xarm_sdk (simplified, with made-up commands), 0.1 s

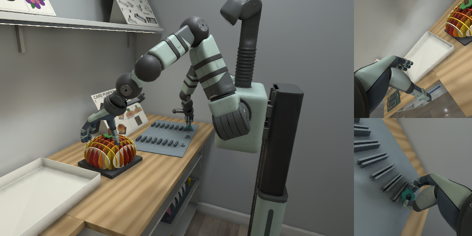R 372 -570 40, -8 0 -100, 6 -100 -1, 29, tips 13 18 104, 20 58 105, 6 61 104, -8 34 49. L 440 350 298, 0 0 -100, -100 0 0, 81, tips 13 10 103, 18 -89 104, 3 -89 105, -11 -90 102. Base. Camera 50 965 607, 24 -92 -31, -96 -27 4
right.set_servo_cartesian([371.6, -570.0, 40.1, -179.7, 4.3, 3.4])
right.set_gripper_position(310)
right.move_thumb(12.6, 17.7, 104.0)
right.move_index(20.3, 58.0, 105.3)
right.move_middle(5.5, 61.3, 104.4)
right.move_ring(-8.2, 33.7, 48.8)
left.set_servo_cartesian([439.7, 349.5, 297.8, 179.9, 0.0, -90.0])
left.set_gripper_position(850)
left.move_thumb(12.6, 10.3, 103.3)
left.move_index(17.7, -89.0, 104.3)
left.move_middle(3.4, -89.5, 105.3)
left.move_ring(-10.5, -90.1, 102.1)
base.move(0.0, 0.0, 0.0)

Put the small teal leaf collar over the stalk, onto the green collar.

right.set_servo_cartesian([370.6, -570.1, 57.9, -179.7, 4.4, 3.4])
right.set_gripper_position(151)
right.move_thumb(12.6, 21.7, 102.9)
right.move_index(19.3, 55.0, 104.3)
right.move_middle(4.5, 61.3, 104.5)
right.move_ring(-8.2, 34.7, 48.3)
left.set_servo_cartesian([439.6, 349.7, 297.9, 179.9, 0.0, -90.0])
base.move(-0.1, 0.1, 0.0)
